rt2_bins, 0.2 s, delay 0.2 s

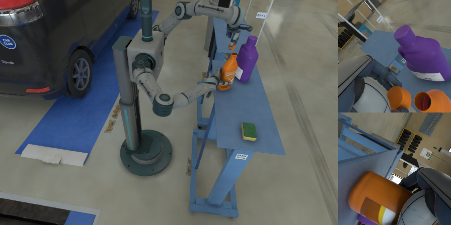R 566 -2 1066, 86 43 -27, -45 89 -2, 56, tips 15 13 122, 21 84 123, 4 85 123, -12 85 119, -29 101 98. L 545 20 1289, 0 1 -100, -27 -96 -1, 32, tips 14 -20 122, 24 -67 123, 6 -68 123, -8 -28 64, -17 -31 57. Camera 373 -1104 1845, -10 68 -73, 98 19 4

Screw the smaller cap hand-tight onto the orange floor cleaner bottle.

0 128 128 128 129 128 128 143 128 128 128 128 128 128 128 128 128 128 128 128 128 128 128 128 128 128 128 128 128 208 128 128 128 128 128 128 128 128 128 128 128 128 128 128 128
